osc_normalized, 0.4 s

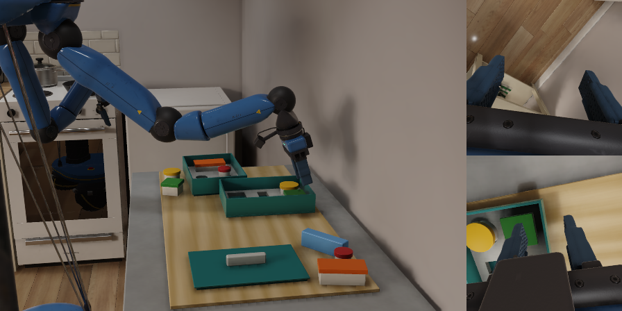R 542 -685 120, 26 -15 -96, -50 -87 0, 48. L 496 299 126, 35 7 -93, 93 4 35, 94. Base. Camera -540 -1752 627, 59 75 -28, 79 -62 -1

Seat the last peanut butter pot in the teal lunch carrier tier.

[-0.001, -0.003, -0.001, 0.000, 0.000, 0.000, -0.02, 0.000, 0.000, 0.000, 0.000, 0.000, 0.000, -1.00, -0.034, -0.060, 0.000]
